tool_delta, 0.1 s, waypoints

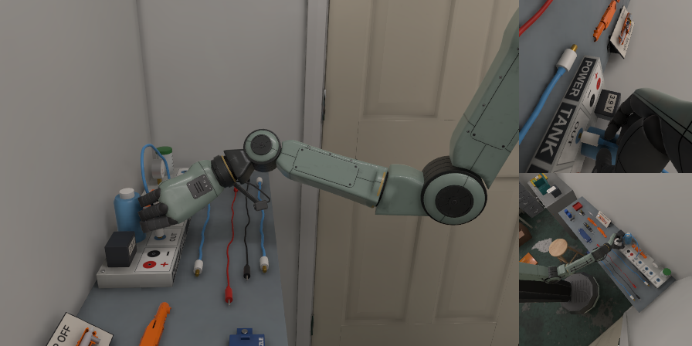R -217 395 746, -75 51 42, -48 0 -88, 7, tips 23 37 129, 24 75 131, 8 52 90, -14 48 79. Base. Camera 467, 0 37 93, 100 0 0

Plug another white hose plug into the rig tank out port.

R500500500500500500493t499505500i501491500m500500500r500500500 B500500500
